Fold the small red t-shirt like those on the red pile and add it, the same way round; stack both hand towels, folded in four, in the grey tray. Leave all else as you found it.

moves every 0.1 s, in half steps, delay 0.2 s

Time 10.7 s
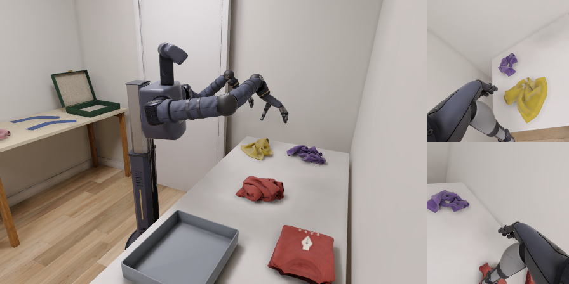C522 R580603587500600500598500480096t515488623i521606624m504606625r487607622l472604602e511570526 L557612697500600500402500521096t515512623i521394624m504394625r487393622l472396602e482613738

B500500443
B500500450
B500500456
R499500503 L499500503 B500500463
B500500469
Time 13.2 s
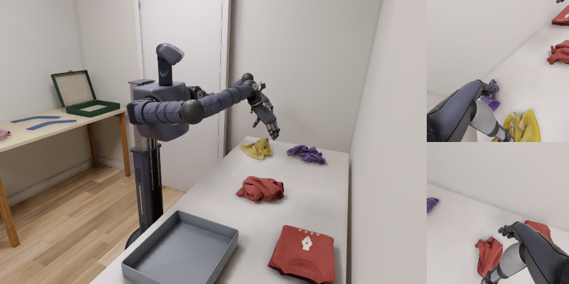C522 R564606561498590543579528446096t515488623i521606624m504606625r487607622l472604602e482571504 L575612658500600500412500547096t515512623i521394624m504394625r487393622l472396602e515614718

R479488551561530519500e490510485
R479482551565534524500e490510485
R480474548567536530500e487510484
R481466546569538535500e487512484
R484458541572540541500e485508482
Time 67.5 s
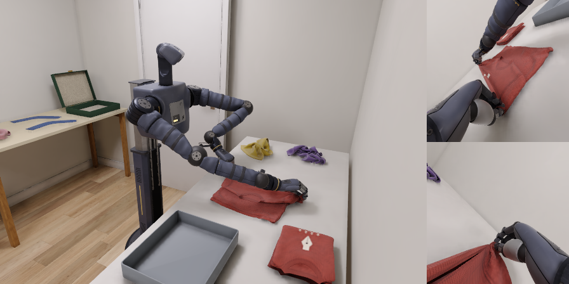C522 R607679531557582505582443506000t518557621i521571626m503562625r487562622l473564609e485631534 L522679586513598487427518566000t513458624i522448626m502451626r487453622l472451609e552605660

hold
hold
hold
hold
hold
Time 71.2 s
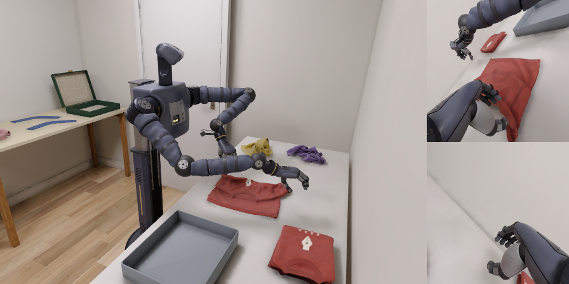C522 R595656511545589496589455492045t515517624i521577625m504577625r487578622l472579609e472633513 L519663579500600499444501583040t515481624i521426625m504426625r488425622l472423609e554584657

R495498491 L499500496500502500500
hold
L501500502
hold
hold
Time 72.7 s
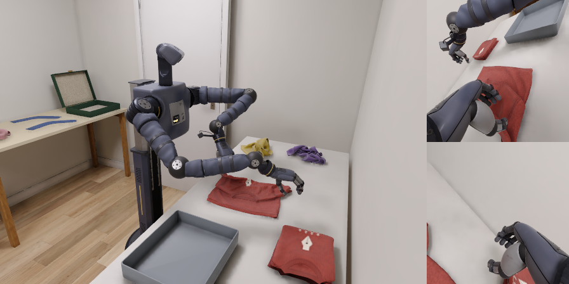C522 R584658504532595499595468499034t516525623i521573625m504575625r487575622l472577609e467631505 L514663562500600501453499588040t515481624i521426625m504426625r488425622l472423609e553584640

R472526500501482519500 L479516441498512501500e487510445
R472530500500482517500 L479516441498512501500
R473532502498484516500i500501500 L479520440499510498500
R473536502498486516500 L480526437499508498500
R474540506498484516500 L479532440500508500500
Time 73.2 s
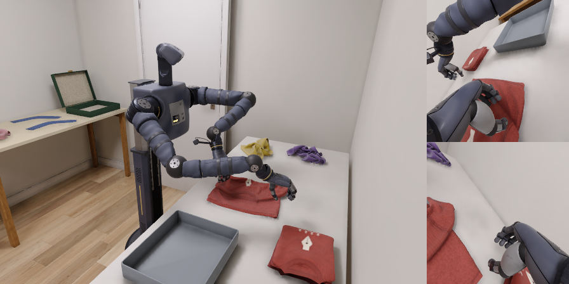C522 R577665504518598502597482514039t515520624i521574626m504574626r487575622l472577609e466629502 L509667547499600500462500593040t515481624i521426625m504426625r488425622l472423609e549588625

R474542506496484517500 L481534445498506501500e474526450
R482540505496484517500 L483534457498506501500
R489536504497486514500 L491530471500508500500
R495530504 L495526487
R499526503499498503500 L499524496
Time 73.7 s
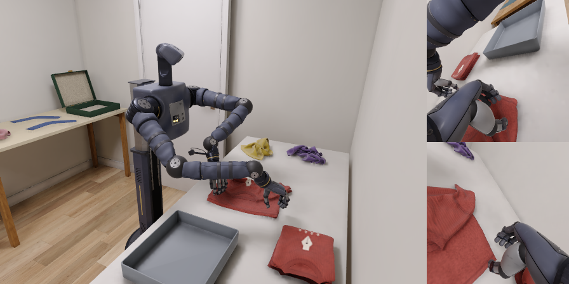C522 R570675505503600501596497528040t515519624i521574626m504574626r487575622l472577609e468628504 L504676533500600501469499595040t515481624i521426625m504426625r488425622l472423609e543594613

R500522500 L500522500
R500520500 L500520500e498530505
R500518500 L500518500e500534511
R500514500 L501516502e500530511
hold
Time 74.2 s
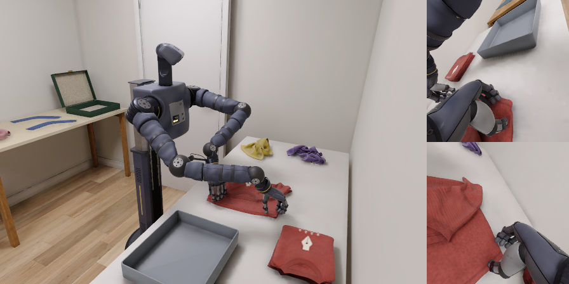C522 R570683505500600500595500530040t515519624i521574626m504574626r487575622l472577609e469630506 L504683532500600501470499595040t515481624i521426625m504426625r488425622l472423609e542601614

hold
Lt501500500
R500502500
Lm499500500
Rt500504500i500495500m500495500r500495500l500497500 Lt500496500i500503500m499504500r500504500l500505500
Rt500505500r500494500l500496500 Lt500495500i500504500r500505500
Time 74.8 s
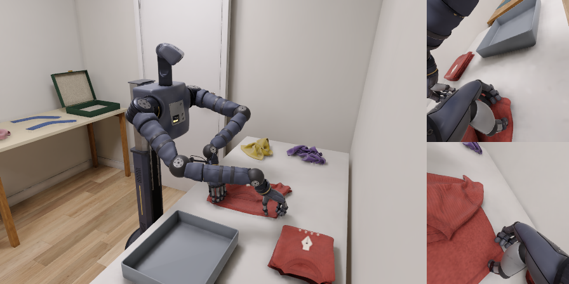C522 R570683505500600500595500530040t515519624i521574625m504574626r487575622l472577609e469630506 L504683532500600500470500595040t515481624i521426625m504426625r488425622l472423609e542603614

Ri500495500m500494500r500494500l500496500 Lt500495500i500504500m500504500r500505500l500506500
R500500500t500504500i500494500m500494500r500494500l500496500 Lt500495500i500504500m501505500r500505500l500505500
Rt500504500i500494500m500494500r500494500l500495500 Lt500496500i500504500r500505500l500505500
Rt500504500i500494500m500494500r500494500l500495500 Lt500496500i500504500m500504500r500505500l501505500
Rt500504500i500494500m500494500r500494500l500495500 Lt500495500i500504500m500504500r500505500l501505500
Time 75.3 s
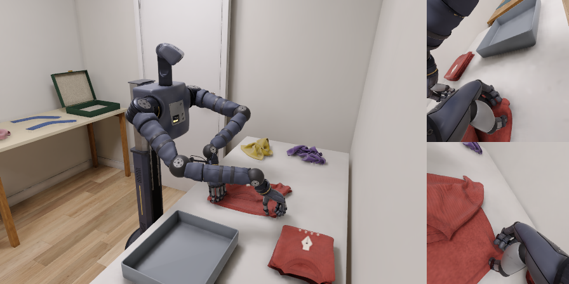C522 R570683506500600500595500530026t515525624i521566626m504565626r487565622l472570609e469630506 L504683532500600500470499595027t515474624i521432625m504432625r488433622l472431609e542603614

Rt500505500i500494500m500494500r500494500l500494500 Lt500495500i500504500m500504500r500505500l500505500
Rt500505500i500494500m500494500r500494500l500494500 Lt500495500i500504500m500505500r500505500l500505500
Rt500505500i500494500m500494500r500494500l500494500 Lt500495500i500504500m500505500r500505500l500505500
Rt500505500i500494500m500494500r500494500l500494500 Lt500495500i500504500m500505500r500505500l500505500
Rt500506500i500493500m500494500r500494499l500494500 Lt500494500i500505500m500505500r500505500l500505500
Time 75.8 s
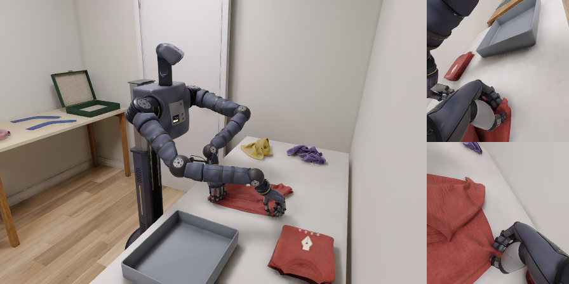C522 R570683506500600500595500530011t515530625i521557626m504556626r487556622l472561610e469630506 L504683532500600500470499595015t515468625i521437625m504438625r488441622l472439609e542602614

Rt500506500i500493499m500494499r500494499l501494500 Lt500494500i500505500m500505500r500505500l500505500
Rt499507499i500493498m500494499r500495500l501494500 Lt500494500i500505500m500505500r500505500l500505500
Rt499508499l500494500 Lt500493500i500506500m500505500r500506500l500505500
Rt500510497i499495498m500497498l500495499 Lt500492500i500506500m500505500r500506500l500505500
Rt501522492i498488495m501494496 Lt500492499i500507499m500505500l500504500
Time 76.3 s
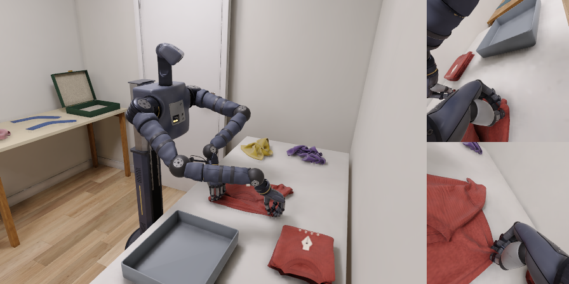C522 R570683506500600500595500530001t515534626i522551626m504549626r487548622l472552610e469630506 L504683532500600500470499595002t515462625i521443626m504445626r487448622l472447609e542602614

Rt503532486i497482492m501491495 Lt501492498i500509498m500506499
Rt504535484i497480491m501490495 Lt501492498i499505499m500502499
Lt502480494i499510496m500504497
Rm502489494 Lt504468488i498516494m501507496
Lt505461482i498521491m501511495
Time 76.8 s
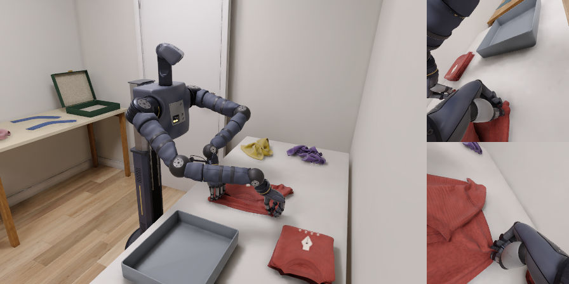C522 R570683505500600500595500530000t516537625i523551626m502550626r487547622l472549609e469630506 L504683532500600500470500595000t514459626i522446627m504447626r487453622l472451609e542602614

Rm502488494
hold
hold
hold
R502480506501500497500 L505484509497502499500
R502460512503500492500 L510464515495504498500
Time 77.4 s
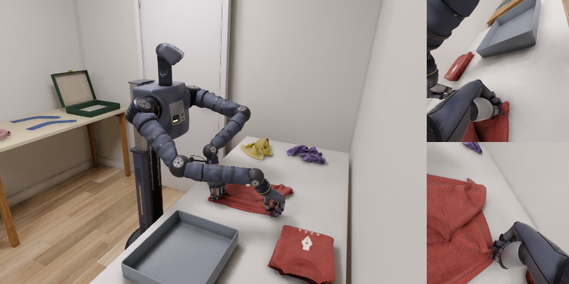C522 R570683506500600500595500530000t516537625i523551626m503550627r487547622l472549609e469630506 L504683532500600500470500595000t513458625i520445627m503447626r487453622l472451609e542602614

R504448516503500490500 L514450518493504498500
R505448518503500490500 L514446520493504498500m502511494
R507446519503500490500 L517446521493504498500e522456534
R507446519503498492500 L518446523495506498500e521456537
R510444520505498490500 L516446526493506498500e518462540
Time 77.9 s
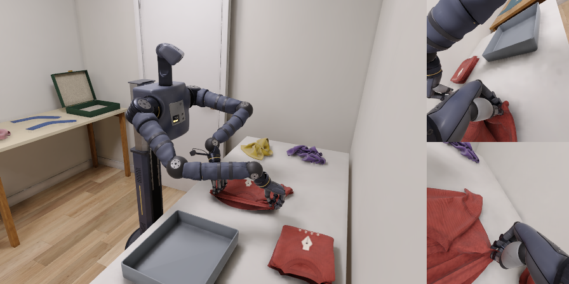C522 R571672509507600502595492530000t516537625i523551626m503550627r487547622l472549609e466630503 L507672536501600495473505596000t513457625i520445627m504447626r487453622l472451609e547595622

R511442522504500488500 L518444530491506499500
R512440525504500488500i496479490 L521440533491506499500
R515438528505500485500 L522438534491508499500
R519438531505500485500t504534484e506488498 L523438536491508499500
R519438531504500488500 L526438539493506498500
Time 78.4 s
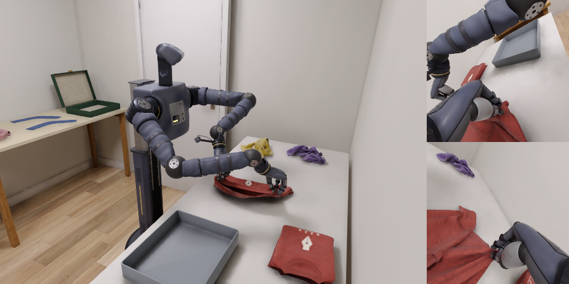C522 R574657515517598506594482530000t515537625i522551626m503550627r487547622l472549609e466628502 L512657543502599487479513597000t513457625i520445627m504447626r487453622l472451609e552585636

R519436531504500488500 L527436541491506499500e505448573
R520436535506500487500 L525436542491508499500e499450575
R523434536505500485500 L525434542491508499500e494452579
R523434536505500485500 L527434543491506499500
R522434534505500485500 L527434543491506499500
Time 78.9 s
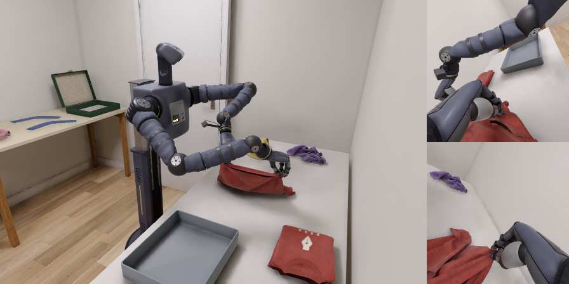C522 R580640524530595510591469529000t515537625i522551626m503550627r487547622l472549609e470625503 L519640554502598479486521597000t513457625i520445627m504446626r487453622l472451609e553572656

R522434534504500488500 L527436543491508499500
R523434536504500488500 L526436544493508498500
R523436536503500486500 L527436543493506498500
R521436537505500485500 L524436540491506499500e458448570
R519436533505500485500 L523436538491508499500e454450565
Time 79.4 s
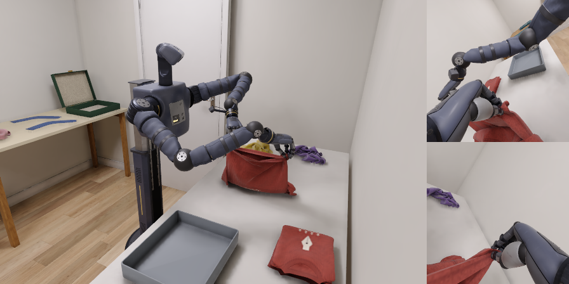C522 R587622534541590513586457527000t515537625i522552626m503550627r487547622l472549609e476621506 L526622565502596471492529595000t513457625i520445627m504446626r487453622l472451609e546561678

R519436533504500488500 L523436538491506499500e459474565
R519440533504500488500 L525438536492506501500e469504564
R520440535504500488500 L523440536492506501500
R519440533504500488500 L523440536492506501500
R519438533502500489500 L523438536492506501500
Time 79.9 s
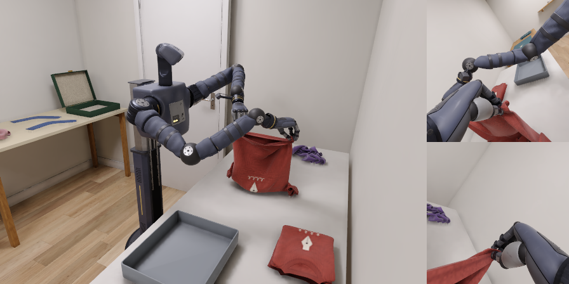C522 R593605543552584517580446526000t515538625i522552626m503550627r487547622l472549609e482616511 L533605575500593462498538593000t513457625i520445627m504446626r487453622l472451609e537557696

R519440533503500490500 L521440537492508501500
R519440533505502490500 L521440537492506501500
R519440533504502488500 L520440535492506501500
R519440533504500488500 L522440534491506499500e483514524
R519440533504500488500 L522440534491506499500e485510521
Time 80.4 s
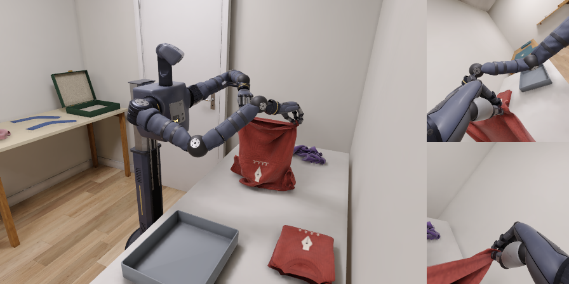C522 R598588552560578519574437523000t515538625i522552626m503550627r487547622l472549609e489609517 L539588585498589455502545589000t513457625i520445627m504446626r487453622l472451609e532567707

R517440534504500488500e518462519 L520440535492506501500e486510518
R518440536504500488500e516450507 L520442535492506501500
R519442533504500488500e511444500 L522440534492506501500
R519442533504500488500e512438504 L521440533492506501500
R519440533504500488500e512434508 L519440533492506501500
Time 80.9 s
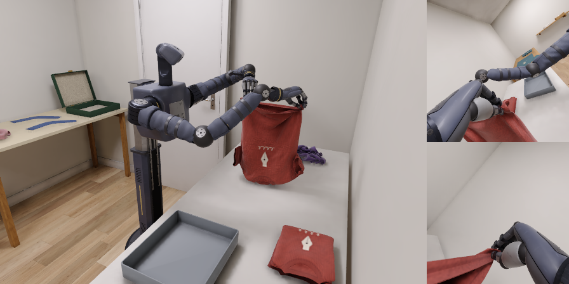C522 R604572562568570522567429521000t515538625i522552626m503550627r487547622l472549609e493597521 L544572594495585448507552585000t513457625i520445627m504446626r487453622l472451609e529569711

R517444532503500490500e509440512 L519446531492506501500
R510466520502500493500e507466508 L510466520
R503490507
L501498497
hold
